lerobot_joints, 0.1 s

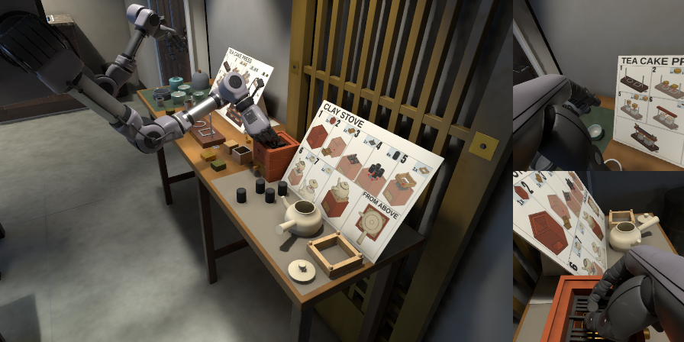R joints 31 2 75 -40 -91 127, 608 -419 133, 58 -18 -80, -48 -86 -15, 2, tips 15 34 124, 21 57 125, 5 45 63, -12 43 56, -28 40 51. L joints 39 -13 100 -22 -90 35, 645 209 294, 30 -24 -92, -82 -56 -12, 96, tips 15 12 123, 26 -105 124, 5 -106 125, -16 -106 122, -40 -102 103. Torso joints 778. Base. Camera -120 -1111 646, 57 62 -54, 73 -68 0
{"right_j1.pos": 30.8, "right_j2.pos": 2.1, "right_j3.pos": 74.9, "right_j4.pos": -39.6, "right_j5.pos": -91.5, "right_j6.pos": 127.1, "right_grip.pos": 2, "right_thumb_x.pos": 15.2, "right_thumb_y.pos": 34.3, "right_thumb_z.pos": 124.0, "right_index_x.pos": 21.3, "right_index_y.pos": 57.0, "right_index_z.pos": 125.5, "right_middle_x.pos": 5.0, "right_middle_y.pos": 44.8, "right_middle_z.pos": 62.9, "right_ring_x.pos": -11.8, "right_ring_y.pos": 43.3, "right_ring_z.pos": 56.1, "right_little_x.pos": -27.7, "right_little_y.pos": 40.2, "right_little_z.pos": 50.7, "left_j1.pos": 39.3, "left_j2.pos": -13.4, "left_j3.pos": 99.6, "left_j4.pos": -21.5, "left_j5.pos": -90.4, "left_j6.pos": 34.6, "left_grip.pos": 100, "left_thumb_x.pos": 15.0, "left_thumb_y.pos": 12.0, "left_thumb_z.pos": 123.1, "left_index_x.pos": 25.9, "left_index_y.pos": -105.4, "left_index_z.pos": 124.4, "left_middle_x.pos": 5.0, "left_middle_y.pos": -106.2, "left_middle_z.pos": 125.3, "left_ring_x.pos": -16.1, "left_ring_y.pos": -106.4, "left_ring_z.pos": 121.7, "left_little_x.pos": -39.7, "left_little_y.pos": -102.0, "left_little_z.pos": 103.2, "t1.pos": 777.7, "forward.pos": 0.0, "left.pos": 0.0, "turn_left.pos": 0.0}

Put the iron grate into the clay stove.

{"right_j1.pos": 30.7, "right_j2.pos": 2.2, "right_j3.pos": 74.3, "right_j4.pos": -39.6, "right_j5.pos": -90.9, "right_j6.pos": 127.6, "right_grip.pos": 0, "right_thumb_x.pos": 18.1, "right_thumb_y.pos": 44.4, "right_thumb_z.pos": 121.0, "right_index_x.pos": 20.4, "right_index_y.pos": 46.2, "right_index_z.pos": 121.5, "right_middle_x.pos": 5.0, "right_middle_y.pos": 44.8, "right_middle_z.pos": 62.8, "right_ring_x.pos": -11.7, "right_ring_y.pos": 43.4, "right_ring_z.pos": 56.1, "right_little_x.pos": -27.4, "right_little_y.pos": 39.8, "right_little_z.pos": 51.2, "left_j1.pos": 39.3, "left_j2.pos": -13.4, "left_j3.pos": 99.5, "left_j4.pos": -21.6, "left_j5.pos": -90.4, "left_j6.pos": 34.6, "left_grip.pos": 100, "left_thumb_x.pos": 15.0, "left_thumb_y.pos": 11.9, "left_thumb_z.pos": 123.1, "left_index_x.pos": 25.9, "left_index_y.pos": -105.4, "left_index_z.pos": 124.4, "left_middle_x.pos": 5.0, "left_middle_y.pos": -106.2, "left_middle_z.pos": 125.3, "left_ring_x.pos": -16.1, "left_ring_y.pos": -106.4, "left_ring_z.pos": 121.7, "left_little_x.pos": -39.7, "left_little_y.pos": -102.0, "left_little_z.pos": 103.2, "t1.pos": 777.7, "forward.pos": 0.0, "left.pos": 0.1, "turn_left.pos": 0.0}
